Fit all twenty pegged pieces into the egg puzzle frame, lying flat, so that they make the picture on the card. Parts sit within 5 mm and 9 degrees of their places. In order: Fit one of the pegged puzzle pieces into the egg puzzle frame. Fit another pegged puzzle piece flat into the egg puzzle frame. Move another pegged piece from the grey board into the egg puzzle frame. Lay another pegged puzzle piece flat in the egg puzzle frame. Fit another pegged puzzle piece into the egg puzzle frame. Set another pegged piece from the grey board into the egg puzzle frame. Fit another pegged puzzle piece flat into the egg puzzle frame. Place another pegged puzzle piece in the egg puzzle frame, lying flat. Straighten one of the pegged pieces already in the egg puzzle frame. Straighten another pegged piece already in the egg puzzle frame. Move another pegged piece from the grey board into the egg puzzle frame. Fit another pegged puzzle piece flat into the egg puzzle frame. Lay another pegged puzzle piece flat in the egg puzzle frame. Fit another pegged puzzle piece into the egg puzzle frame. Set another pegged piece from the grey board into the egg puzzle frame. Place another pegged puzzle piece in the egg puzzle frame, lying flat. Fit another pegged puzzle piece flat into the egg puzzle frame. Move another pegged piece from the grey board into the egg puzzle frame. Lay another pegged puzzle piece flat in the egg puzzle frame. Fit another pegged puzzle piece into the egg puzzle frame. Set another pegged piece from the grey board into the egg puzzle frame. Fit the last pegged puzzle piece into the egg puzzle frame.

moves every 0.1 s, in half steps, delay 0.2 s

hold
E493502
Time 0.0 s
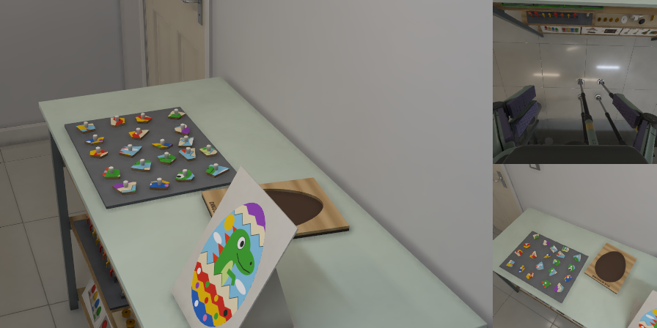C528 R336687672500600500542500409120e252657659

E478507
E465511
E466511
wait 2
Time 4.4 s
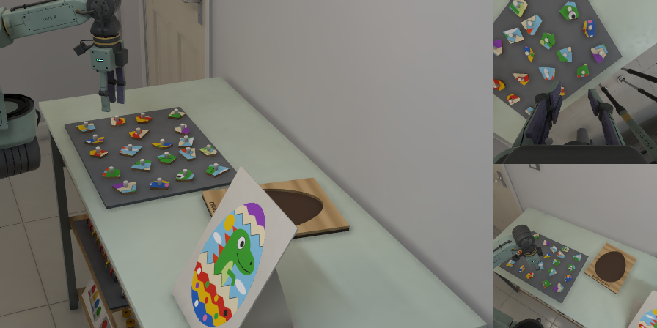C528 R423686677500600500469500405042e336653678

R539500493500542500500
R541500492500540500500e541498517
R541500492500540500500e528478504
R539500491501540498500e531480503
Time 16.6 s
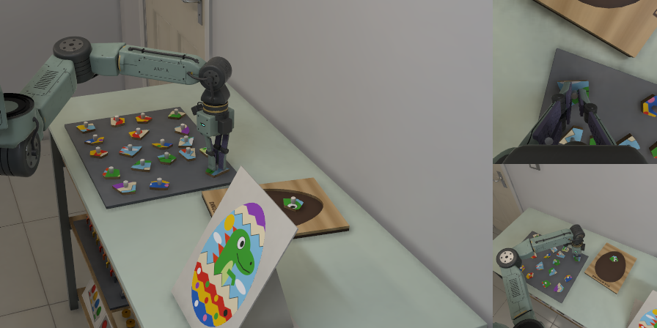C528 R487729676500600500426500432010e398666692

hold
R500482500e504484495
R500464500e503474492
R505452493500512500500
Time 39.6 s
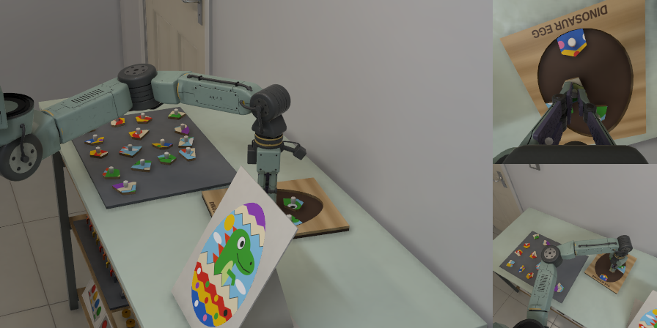C528 R519725624500600500501500600009e442674669

R500512500500500500511
R500508500
hold
hold
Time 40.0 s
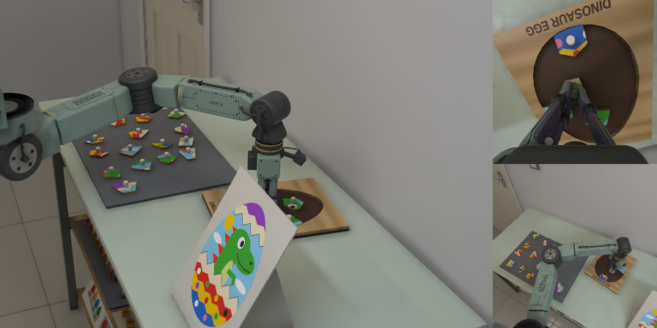C528 R519728624500600500501500600011e442676670

hold
hold
R500480500
R497462501500500500508e496476499
R488452515500494500500e484470509
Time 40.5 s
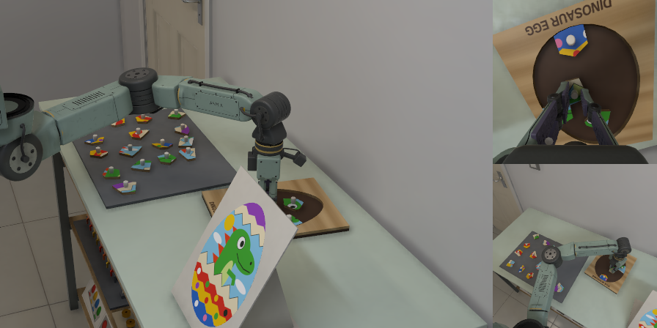C528 R519729624500600500501500600020e442677670

R478456532500488500500e474474520
R466466553500482500500e458480534
R454476568500482500500
R444486584500482500500
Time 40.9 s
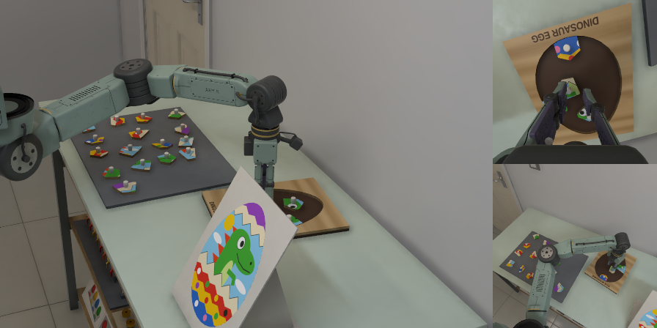C528 R516720628500600500496500600028e439672671

R439492591500482500500e421502554
R435498598499482502500e416498550
R436500594499482502500e418498543
R435502596499482502500e415504539
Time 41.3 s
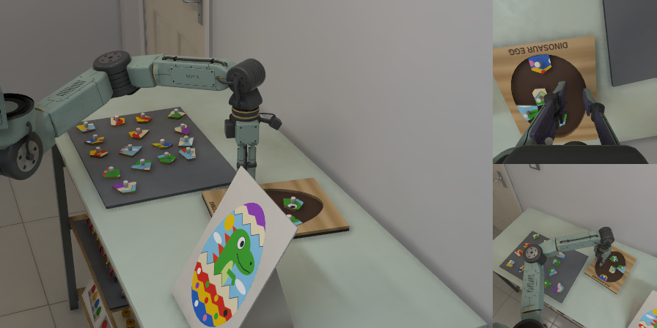C528 R505717646501600500483500598028e425671682

R437500592500482500500e417506534
R436500594499482502500e420506528
R435500596501482503500e422504523
R436500594502484501500e426504518
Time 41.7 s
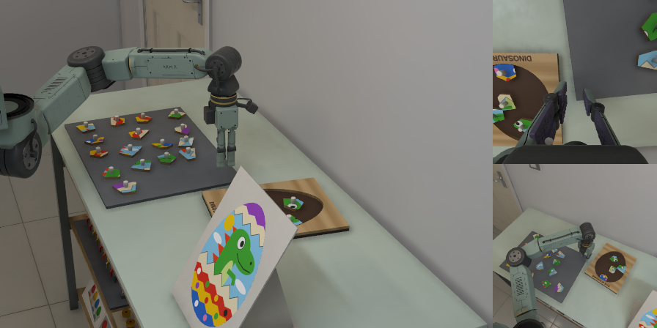C528 R491717665501600500470500595028e408671690

R436500594502482501500e422504514
R438502588500482500500e430506511
R445504582500482500500e442504507
R457508565500482500500e458506504
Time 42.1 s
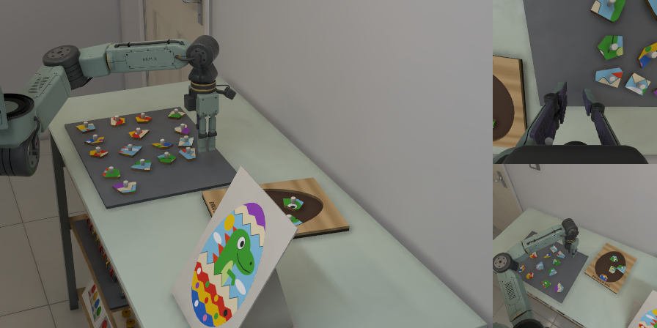C528 R478717685500600500458500591028e391672694

R466514552501482503500e465508502
R478518532501486503500e480506501
R487518519500492500500
R495514507500496500500
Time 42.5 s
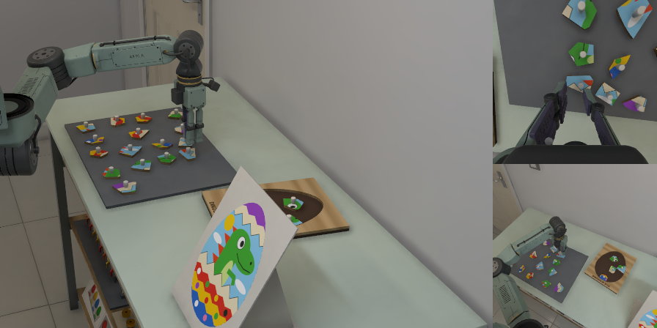C528 R469719698500600500447500585028e381674695

R499510504
R500506500
hold
hold
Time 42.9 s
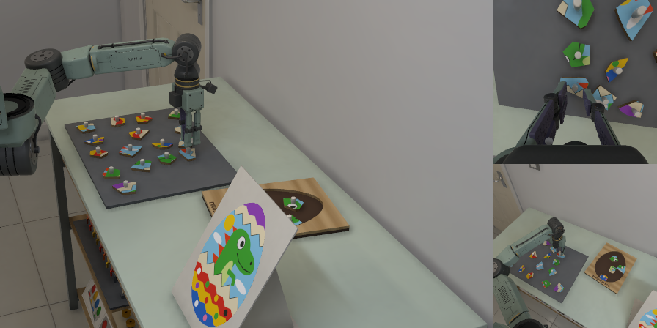C528 R468722699500600500445500583028e379675696

hold
R500514500
R499528502
R497532501
R498526499500500500472
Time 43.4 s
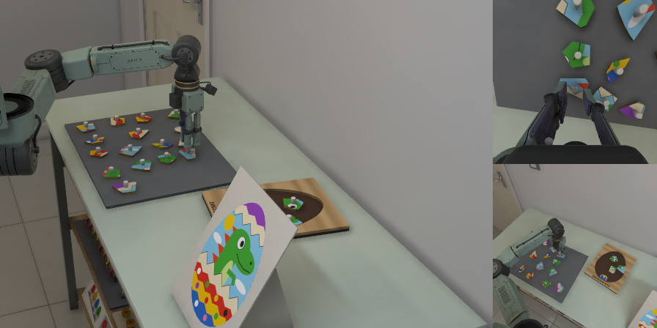C528 R468724699500600500445500583028e379676696

R500516500
R500510500
hold
hold
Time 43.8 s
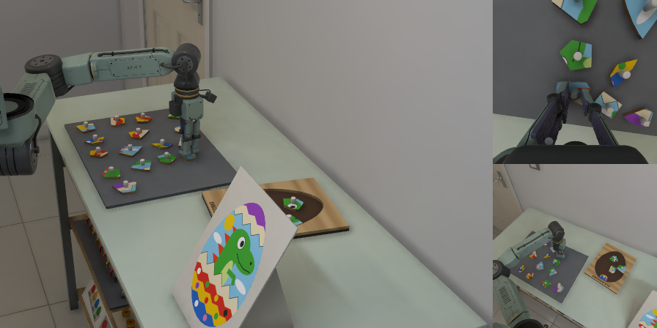C528 R468728700500600500445500583017e378679696

hold
R500482500500494500500
R503462499500486500500e499474497
R504452495500476500500
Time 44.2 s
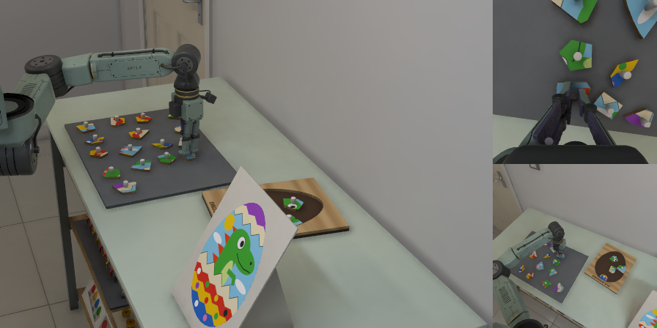C528 R468729699500600500444500583009e378680696

R507456492500468500500
R514468486500464500500
R518476481500462500500
R520488475500462500500e520482497
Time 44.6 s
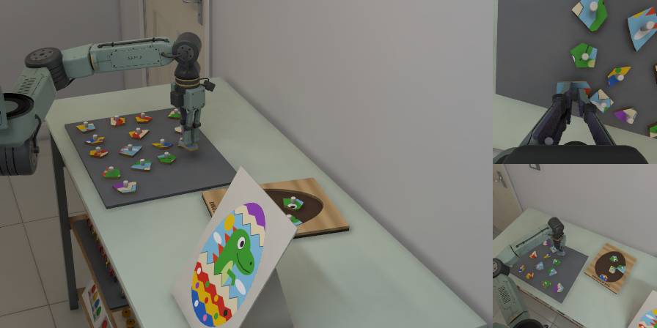C528 R469720698500600500430500571009e379675696

R522494474500462500500
R522498474500462500500
R523500472500462500500
R523500472500460500500
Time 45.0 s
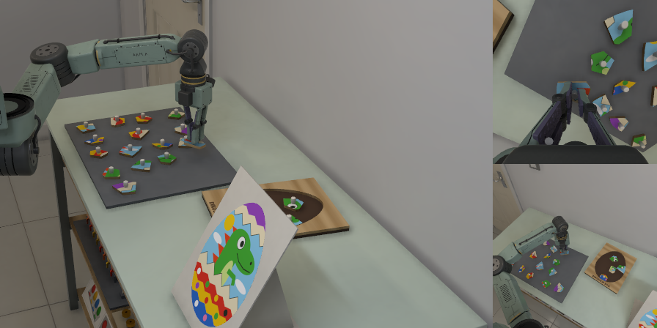C528 R473717693500600500413500550009e383671695

R520500473500462500500e518490496
R523500472500462500500e521486495
R523500472500462500500
R523500472498460499500
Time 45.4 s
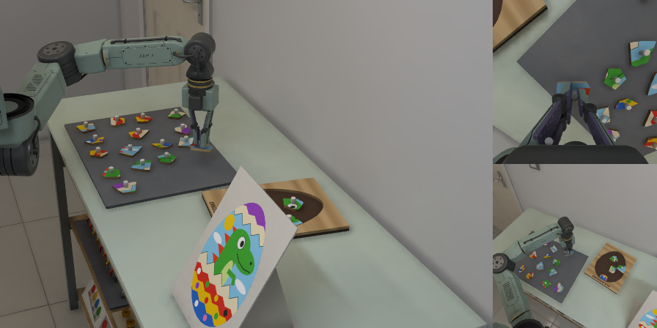C528 R477717688500600500404500527009e388670694

R522500474498460499500
R522500474500462500500
R523500472500462500500e526486492
R523500472500462500500
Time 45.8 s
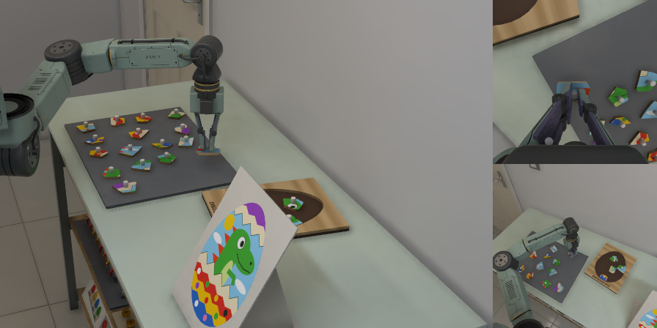C528 R482717683500600500400500499009e393669693

R523498472501460498500
R523500472501460498500
R522500474500462500500
R522500474500462500500e527488491
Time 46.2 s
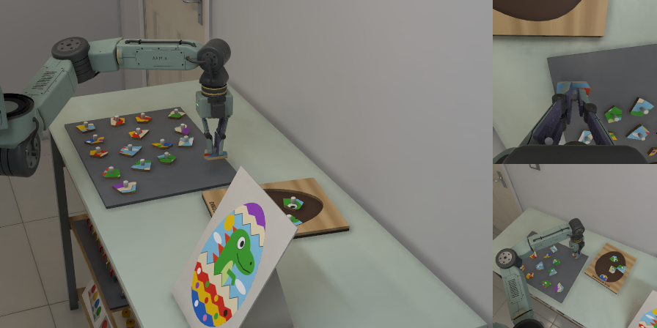C528 R487717676500600500405500468009e398666692

R523500472500462500500e525486490
R523500472500462500500e525488490
R523500472500462500500e525492490
R522500474500462500500e523490489
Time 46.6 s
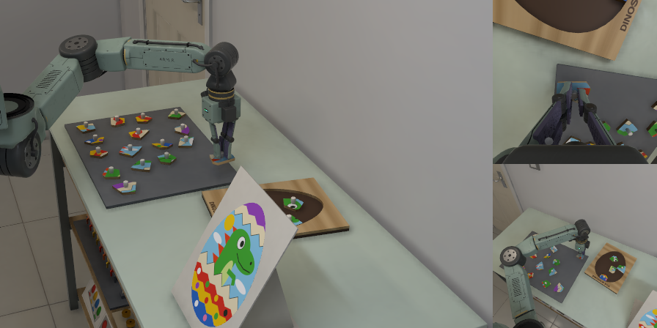C528 R492717671500600500417500444009e403664690

R523500472500462500500
R523500472500460500500
R523500472500460500500
R522500474498460499500
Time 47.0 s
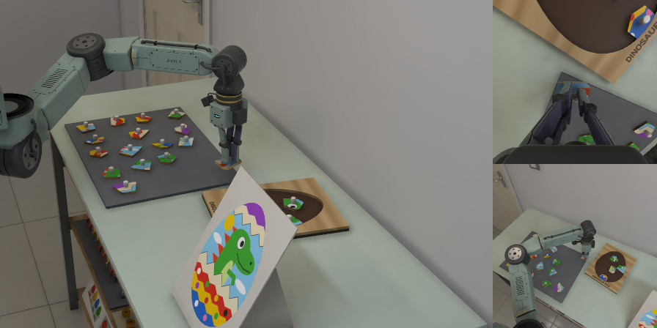C528 R496717665500600500436500423009e408662688

R522498474498462499500e524486485
R523500472500462500500
R523500472501462498500
R523500472501462498500
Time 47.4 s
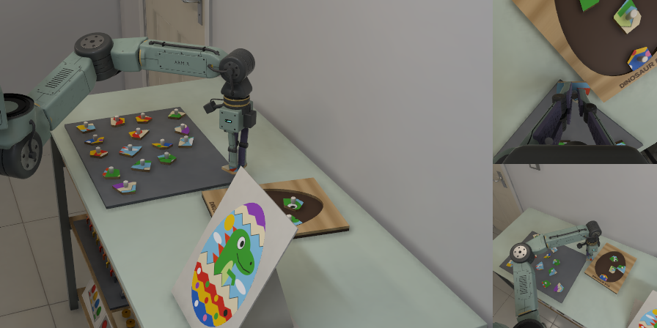C528 R501717659500600500460500408009e414661685

R522500474500462500500
R523500472500462500500
R522500474500462500500e526488482
R523498472500462500500
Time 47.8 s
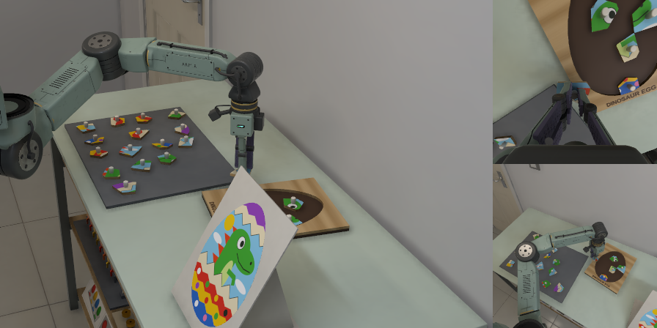C528 R506717654500600500486500401009e419660682

R523498472500460500500
R520502475500462500500
R519504477500462500500
R515506482500462500500e516494486
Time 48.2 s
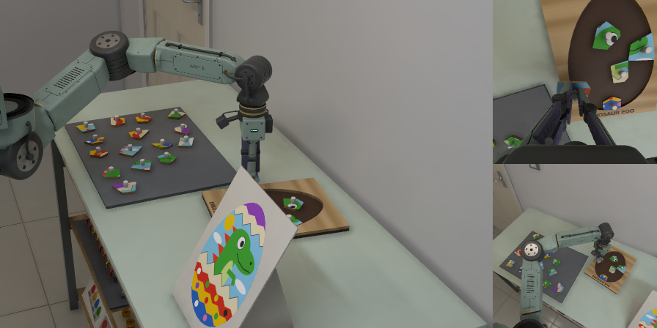C528 R510717649500600500511500401009e425658678

R512510485500464500500e513492488
R507514492501470498500
R506516494499480497500
R501516496
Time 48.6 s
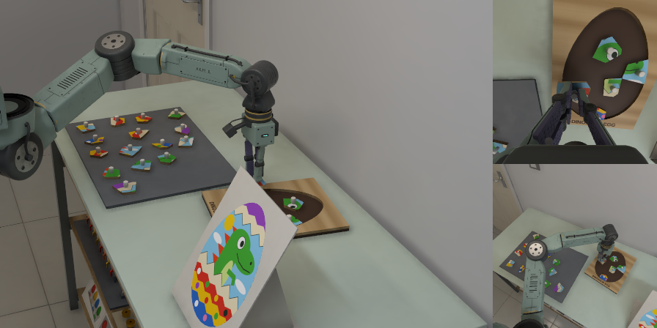C528 R513719645499600500537500407009e428657675

R501512498500498500500
R500506500
hold
hold
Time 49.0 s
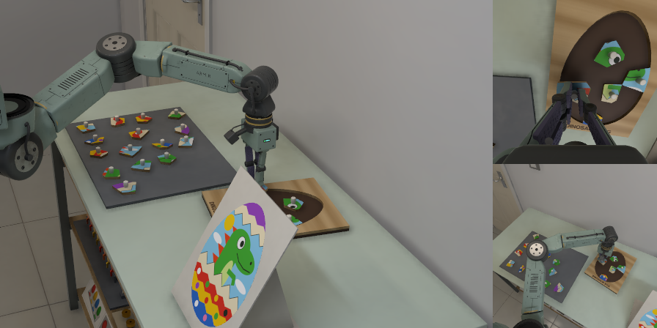C528 R514722644500600500546500411009e429658675

R500516500500502500500
R499530502499504502500
R499534502
R500526500
R500516500
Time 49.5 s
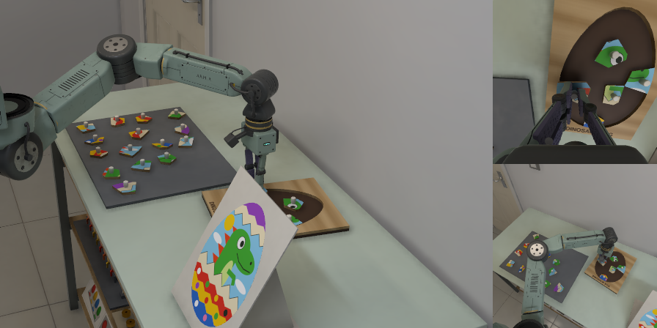C528 R514725644500600500544500410009e429660676

R500512500501500498511
hold
R500504500500500500500
R500500500
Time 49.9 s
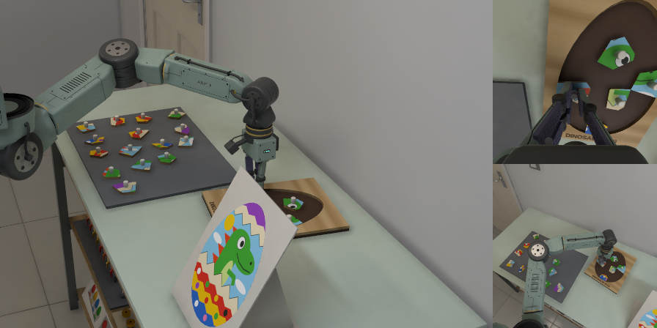C528 R514729644500600500544500410009e430662676

hold
hold
R500480500e499486496
R497460501500502500508e493476495
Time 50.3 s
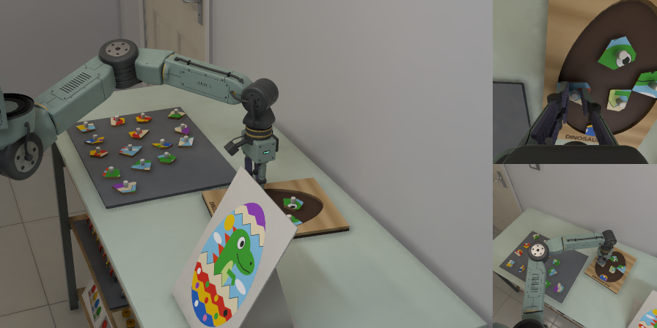C528 R514729644500600500544500410020e430662676

R486450510500508500500e482472502
R470456523500514500500
R452466538500518500500
R437476550500518500500e434504540
